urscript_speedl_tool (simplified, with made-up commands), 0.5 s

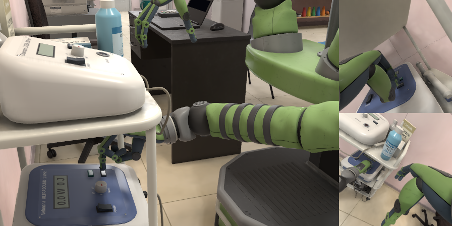R -1 195 957, 0 100 0, -95 0 -32, 118, tips 15 -28 141, 23 110 144, 6 110 144. L -150 434 725, -64 75 -18, 72 67 20, 0, tips 22 -48 91, 15 -41 144, 7 -34 81. Camera 1025, 0 39 92, 100 0 0

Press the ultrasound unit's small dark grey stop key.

right: speedl(in_tool([0.000, 0.000, 0.000, 0.00, 0.00, 0.00]), a=5)
right: rq_move(0)
right: set_thumb([0.000, 0.000, 0.000])
right: set_index([0.000, 0.000, 0.000])
right: set_middle([0.000, 0.000, 0.000])
left: speedl(in_tool([0.000, 0.015, 0.019, 0.00, 0.00, 0.00]), a=5)
left: rq_move(255)
left: set_thumb([0.000, 0.000, 0.000])
left: set_index([0.000, 0.000, 0.000])
left: set_middle([0.000, 0.000, 0.000])
